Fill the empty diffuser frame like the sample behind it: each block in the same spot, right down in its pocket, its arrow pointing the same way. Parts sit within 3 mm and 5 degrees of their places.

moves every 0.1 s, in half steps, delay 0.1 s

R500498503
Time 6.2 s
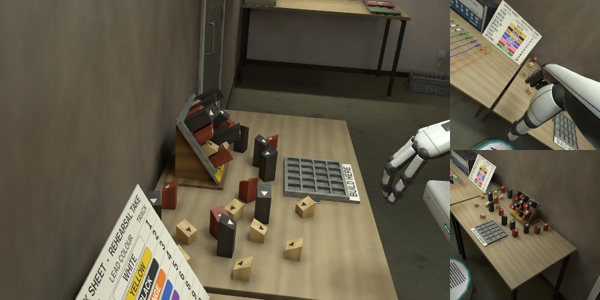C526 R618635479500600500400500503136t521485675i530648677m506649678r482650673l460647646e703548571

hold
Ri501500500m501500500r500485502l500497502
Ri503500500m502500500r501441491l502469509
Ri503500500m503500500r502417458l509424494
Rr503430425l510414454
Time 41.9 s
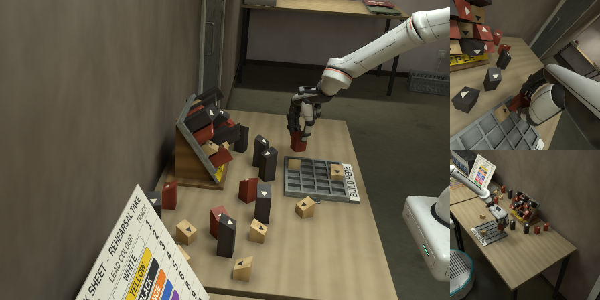C526 R573673642499600500464499593034t521539676i533594678m509594677r486561580l469559572e654551553

R528494471500538497500
R528496471499538499500
R525500471499536499500
R521504475500530497500
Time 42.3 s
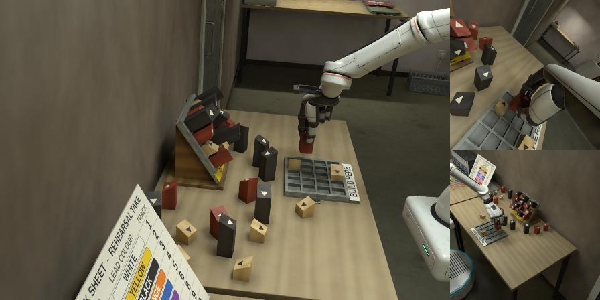C526 R579671636498600501492499600034t521539676i533594678m509594677r486561580l469559572e656550549

R515508484497520497500
R509510492497512497500
R504506496
hold
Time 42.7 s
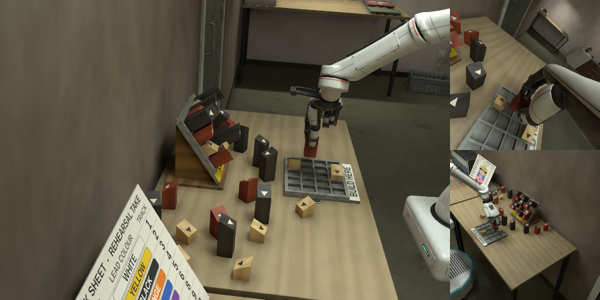C526 R582673632499600501509499600034t521539676i533594678m509594677r486561580l469559572e655550548

hold
hold
hold
R500506500
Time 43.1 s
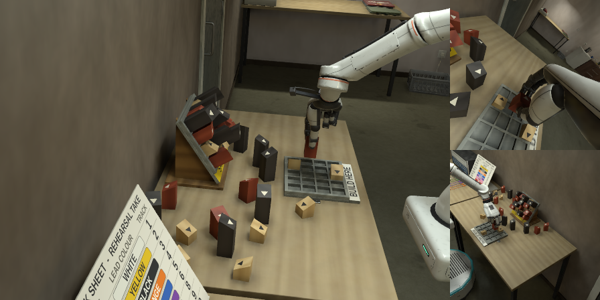C526 R582673632500600500509500600034t521539676i533594678m509594677r486561580l469559572e655550548

R500522500503498500500
R499536499503496500500
R499542499
R501538499
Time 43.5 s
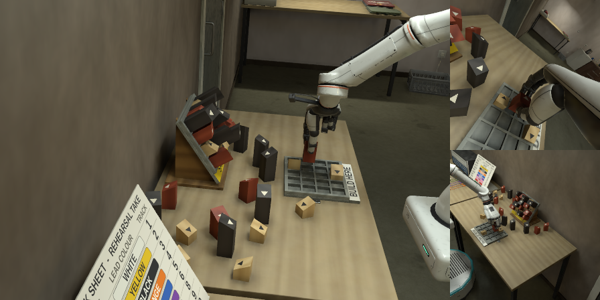C526 R582679632500600501507499600034t521539676i533594678m509594677r486561580l469559572e652551550

R501528499
R501516499
R501508499
R501506499
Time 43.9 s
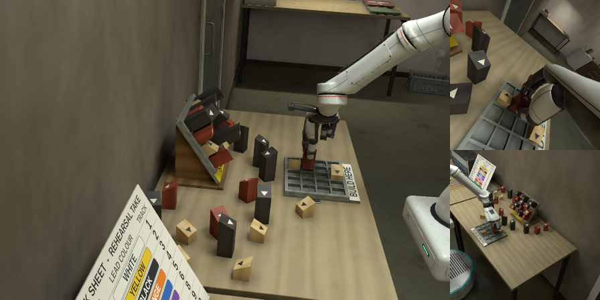C526 R582685632500600501507499600034t521539676i533594678m509594677r486561580l469559572e649552552

R501506499
R500506500
R501506499
R501506499
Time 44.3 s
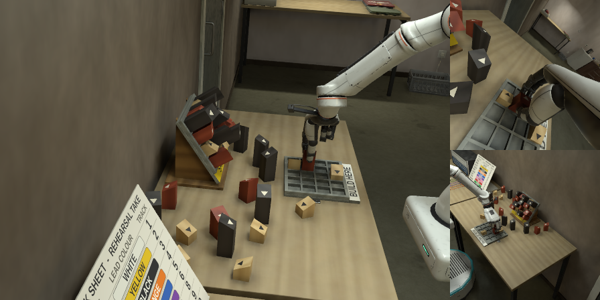C526 R582686632500600501507499600034t521539676i533594678m509594677r486561580l469559572e648553553

R501504499
R501506499
R501508499
R501510499
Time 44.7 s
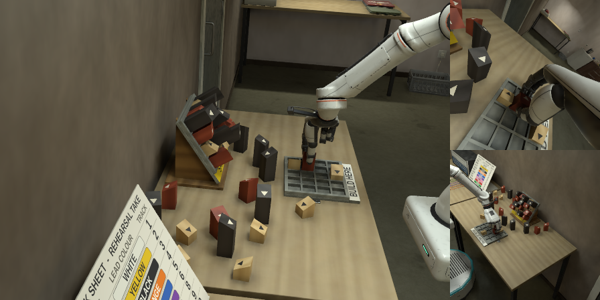C526 R582688632500600501507499600034t521539676i533594678m509594677r486561580l469559572e647553553

R501510499
R501510499
hold
hold
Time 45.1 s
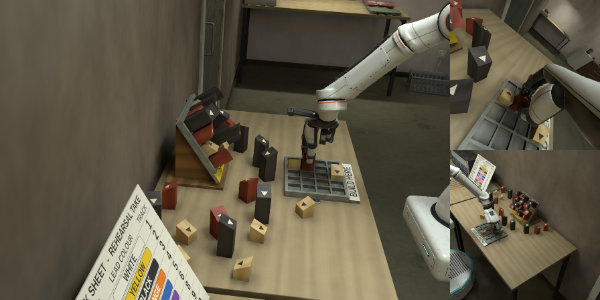C526 R582688632499600502507498600033t521539676i533594678m509594677r486561580l469559572e647553554

hold
R500502500t502522494i499490497m500489496
R503504500t500504500i500498500m500498500
Rt500499500i500501500m500501500
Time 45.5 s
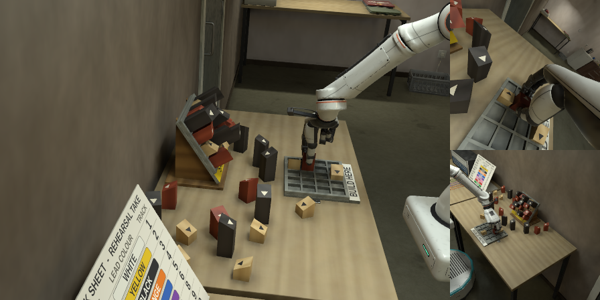C526 R582688632499600502508498600034t521539676i533594678m509594677r486561580l469559572e647553554

Rt500499500i500502500m500502500
R501502499t500499500i500502500m500502500
R501494499t500498500i500502500m500502500
R501474499t500492500i500507500m500507500r500498503l501498503
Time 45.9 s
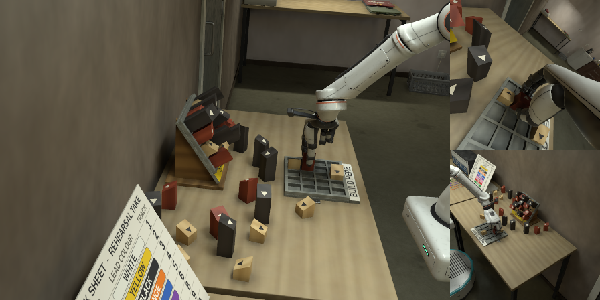C526 R582689632500600501508499600039t521536676i534597678m509597677r486561580l469559572e647553554

R501452499t500487500i500513500m500512500r500496505l501497504
R497428497500502500500i500510500m500511500r500497509l501497508
R490418490500504500500t500494500r500499506l500500505
R466428469500514500500i500501500r500500504l500499503
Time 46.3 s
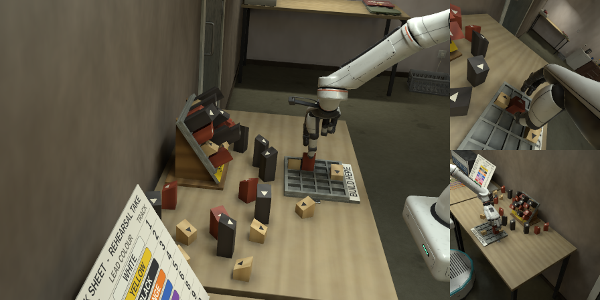C526 R582677632499600502509498600063t521524676i534609678m509609678r486557587l469556579e651551550

R441450445499524499500r500500503l500500502
R423472432499532499500r500500503l501500502
R418488426497534500500r500500503l501500502
R418500423496534498500r500500503l501500503
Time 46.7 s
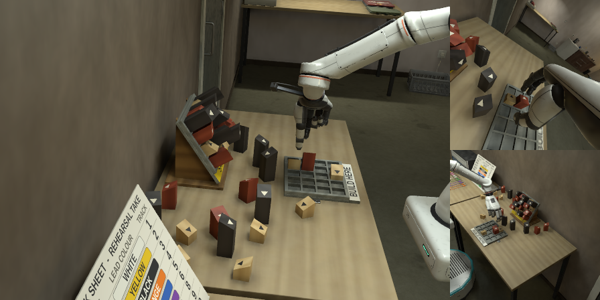C526 R571668622499600503524498597065t521523676i534609678m509610678r486557591l469556581e649551547

R418506423496534498500
R418510426496534501500l500500502
R419514428496534501500
R419518425496534501500
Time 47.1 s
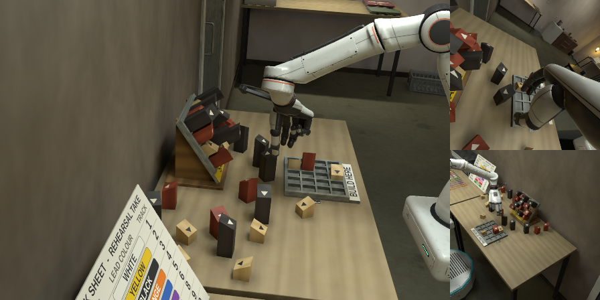C526 R552669603500600502552499586065t521523676i534609678m509610678r486557594l470556585e632558547

R421524426497534500500
R425526431497532500500
R430530436497528503500
R454528456497520503500
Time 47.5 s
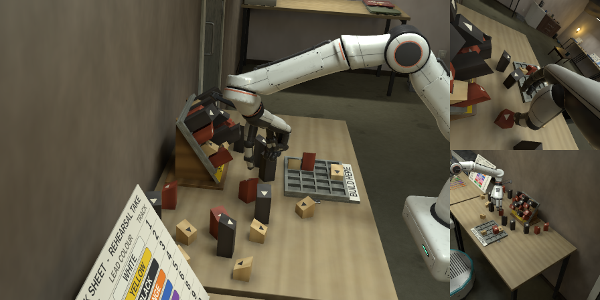C526 R535674588501600501571499570065t521523676i534609678m509610678r486557594l469556585e613571545

R474524475497510503500
R489512491497504503500
R497504497
hold
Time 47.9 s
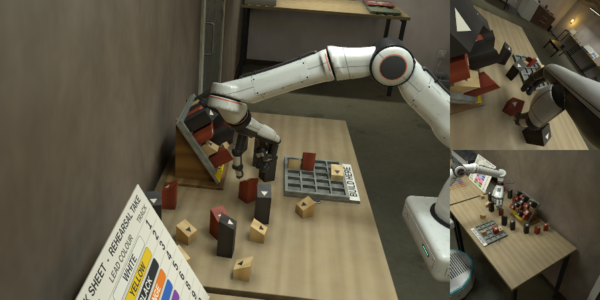C526 R530678583500600500577500564065t521523676i534609678m509610678r486557594l469556585e605579544

hold
hold
hold
hold
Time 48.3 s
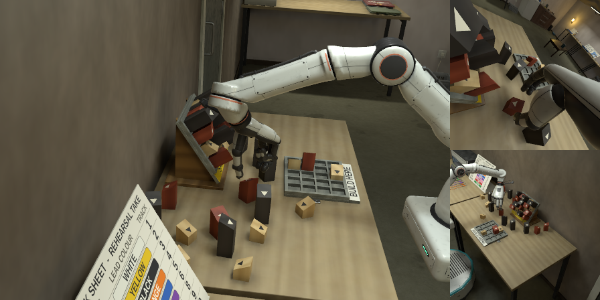C526 R530678583500600500576500564065t521523676i534609678m509610678r486557594l469556585e605579544

hold
R501498501
hold
hold
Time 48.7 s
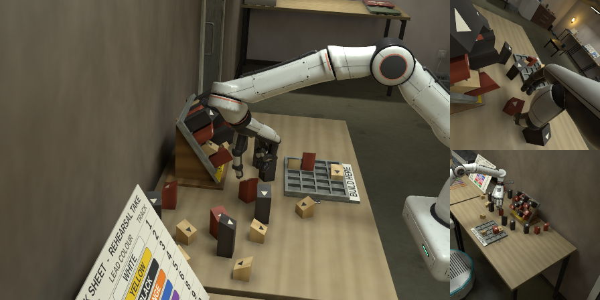C526 R530678583500600500576500565065t521523676i534609678m509610678r486557594l469556585e605579544

hold
R503512500t500505500i500495500m500496500
R503526503503502500500
R503540503t500505500m500496500
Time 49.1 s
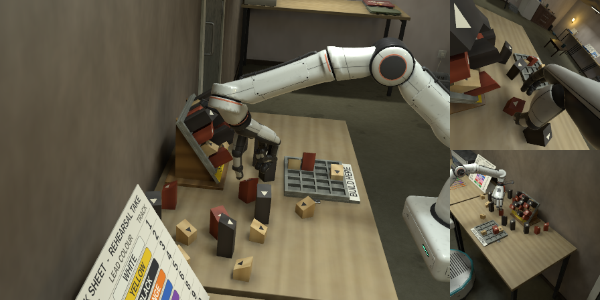C526 R530680583500600500577500564060t521525676i534606678m509607678r486557594l469556585e605579545

R501546501t500504500i500496500m500496500
R500540500i500496500m500496500
R500526500t500503500i500496500m500496500
R501510499t500504500i500496500m500496500
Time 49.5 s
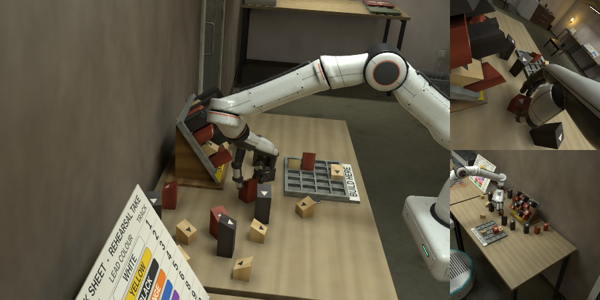C526 R530689583500600501577499564050t521530676i534601678m509602677r486557594l469556585e602583545

Rt500504500i500496500m500496500
R503498500t500504500i500496500m500496500
Rt500504500i500496500m500496500
Rt500504500i500496500m500496500
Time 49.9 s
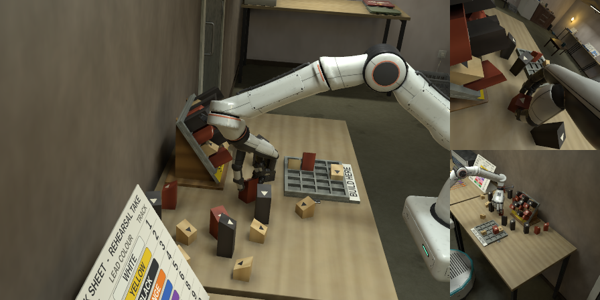C526 R530690583500600501577500564041t521534677i534596678m509597677r486557594l469556585e602583545

Rt500504500i500496500m500496500
Rt500499500i500501500m500496500
Rt500507498i500498499m500498499l501500499
R503496500t502521495i499491498m500493497r500500497l501500497
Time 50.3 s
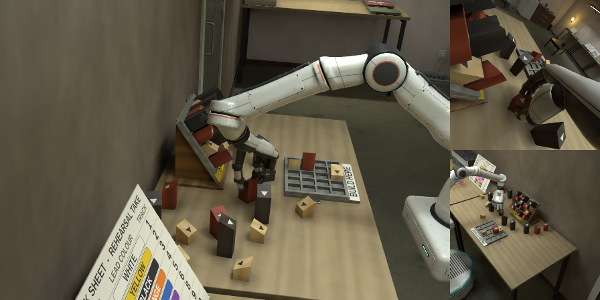C526 R530690583500600501577500564038t521535677i534594678m509594678r486557594l469556585e602583545

R506482500t503535490i498484496m499487495r500500496l501500496
R515466502500504500500t503536489i497482495m499484494r500500496
R546460506500514500500t503536488i497481494m499482493r500500496l501501496
R580464510500526500500i497480494r500500496
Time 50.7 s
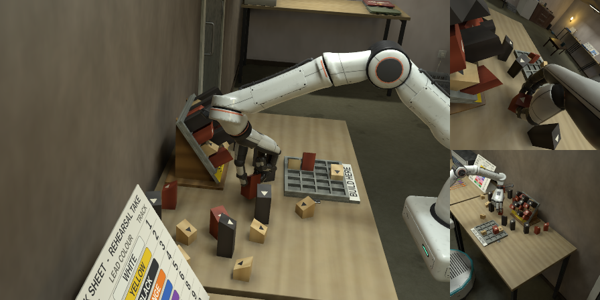C526 R532685584500600501578500562034t521539676i533594678m509594677r486557589l470556581e604581545

R603470514500532500500r500501496l501501497
R610478516499532499500r500501496l500501497
R613484516499534499500
R611486514500536497500i498481494r499501496l500501497
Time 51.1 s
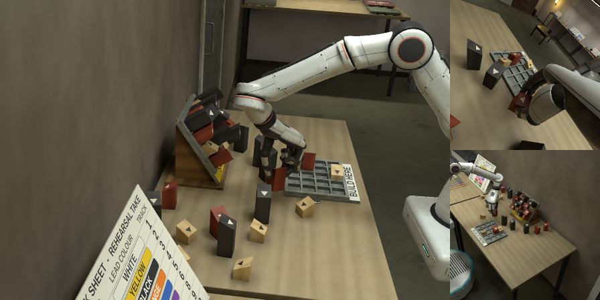C526 R553680587498600501590501543033t521539676i533594678m509594677r486558584l470558576e615569547

R614490514499536496500
R611494514499534496500r499501497l500501497
R614496514500534497500
R614498514500536497500r500502498l500501498
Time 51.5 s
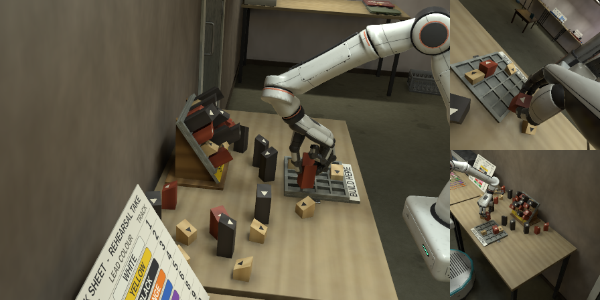C526 R577678590499600501598501518033t521539676i534593678m509594677r486559581l469559573e629560550

R608502514499534496500
R599508512499530496500
R573514508500522497500
R542514504500514497500
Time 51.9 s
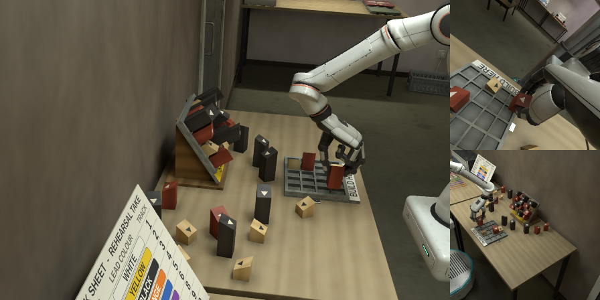C526 R599679594499600501600501495033t521539676i534593678m509594677r486560580l469560572e641555551

R518508502
hold
hold
R501500499
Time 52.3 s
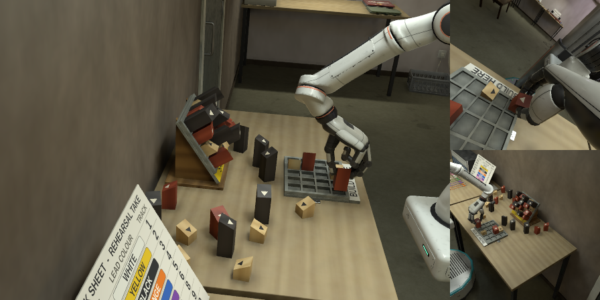C526 R602681594500600501600500491033t521539676i534593678m509594677r486560580l469560572e642554552

hold
hold
hold
R500502500501502499500
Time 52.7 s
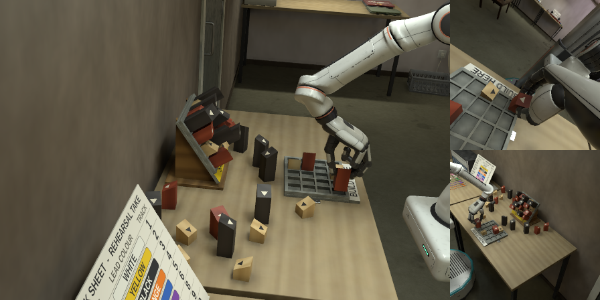C526 R602681594500600501600500491033t521539676i534593678m509594677r486560580l469560572e642555552

R500510503503502497500
R500514503504500499500
R500510500503500500500
R501506499
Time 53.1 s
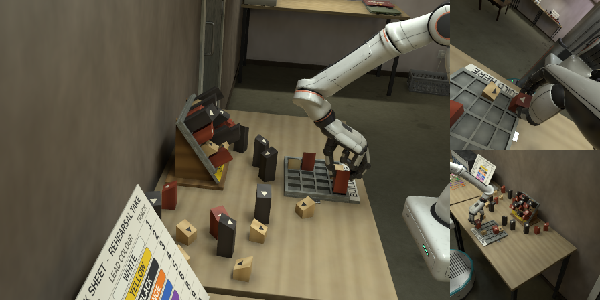C526 R602683595501600503600499490033t521539676i534593678m509594677r486560580l469560572e640555553

R501506499
R501506499
R501504499
R501504501
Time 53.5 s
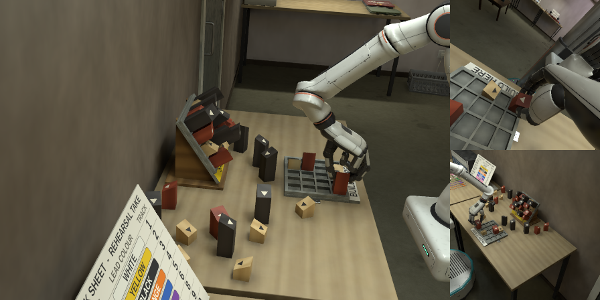C526 R602685594501600503600499490033t521539676i534593678m509594677r486560580l469560572e639556553

R501504501
R501506499
R501506499
R500508500
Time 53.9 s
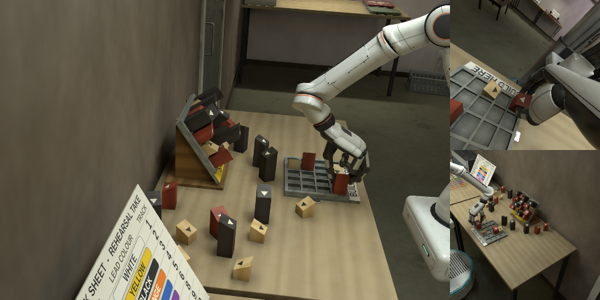C526 R602686594501600503600499490033t521539676i534593678m509594677r486560580l469560572e639556553

R501508501
R503508500
R501508499
hold
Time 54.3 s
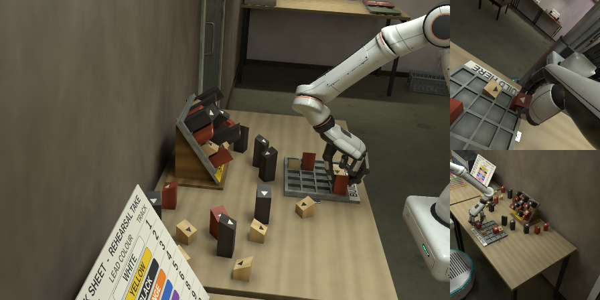C526 R602687595501600503600499490033t521539676i534593678m509594677r486560580l469560572e638557554

hold
R500502500t503528492i498486497m499487496r500501500
R501502499t501510498i499495499m500495499
Rt500499500i500501500m500501500r500499500
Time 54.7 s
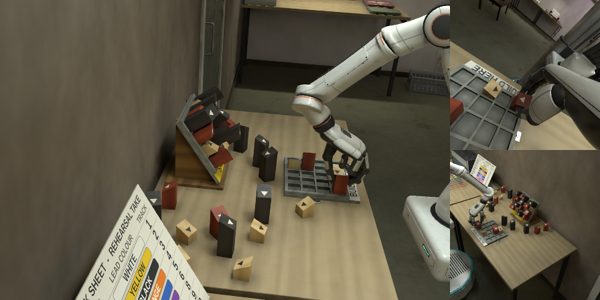C526 R602687595501600503600499490034t521539676i534594678m509594677r486561580l469560572e638557554

Rt500499500r500499500
R500502500t500499500i500502500m500502500
R500494500t500498500i500502500m500502500
R501476499t500495500i500506500m500506500r500500502l500499502
